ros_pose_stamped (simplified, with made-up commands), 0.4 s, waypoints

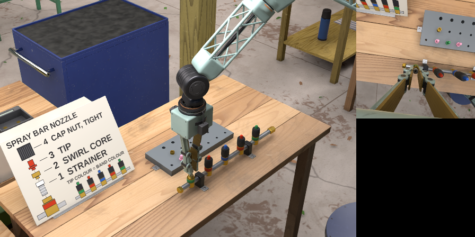R 894 321 119, 0 0 -100, -69 -72 0, 16. Base. Camera 890 1667 1248, 3 -82 -57, -100 -4 0
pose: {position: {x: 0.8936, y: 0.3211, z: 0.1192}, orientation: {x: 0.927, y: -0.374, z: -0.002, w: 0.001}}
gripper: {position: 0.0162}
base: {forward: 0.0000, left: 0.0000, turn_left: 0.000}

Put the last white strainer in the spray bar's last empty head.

pose: {position: {x: 0.8936, y: 0.3211, z: 0.1029}, orientation: {x: 0.927, y: -0.374, z: -0.001, w: 0.000}}
gripper: {position: 0.0126}
base: {forward: -0.0001, left: -0.0001, turn_left: 0.000}
